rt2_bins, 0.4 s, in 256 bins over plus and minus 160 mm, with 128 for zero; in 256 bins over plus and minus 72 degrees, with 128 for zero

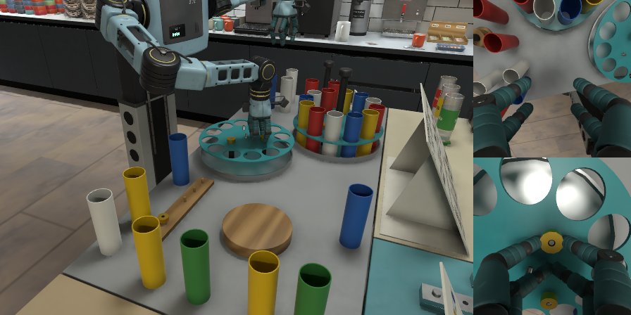R 442 -32 87, 0 0 -100, 71 -70 0, 19, tips 19 -18 130, 19 17 130, -19 5 127, -19 -5 127. L 348 272 331, 0 0 -100, -5 -100 0, 50, tips 19 33 131, 19 -33 131, -19 -33 131, -19 33 131. Base. Camera 969 -907 593, -50 71 -50, 82 58 0

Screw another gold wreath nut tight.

0 126 139 128 128 128 48 245 128 127 129 128 129 130 128 129 130 128 127 129 128 128 128 128 128 128 141 128 128 128 128 128 128 128 128 128 128 128 128 128 128 128
